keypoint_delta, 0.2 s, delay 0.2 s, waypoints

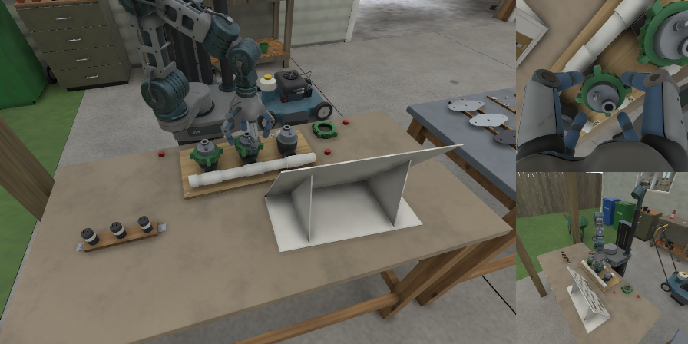R -35 537 680, 0 100 0, -30 0 95, 94, tips 0 -56 157, 56 0 157, 0 56 157, -56 0 157. Base. Camera 647, -1 72 70, 100 1 0

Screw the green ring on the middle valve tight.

R499516501530499508471500490t500499500i501500500m500500500r501500500 B500500500
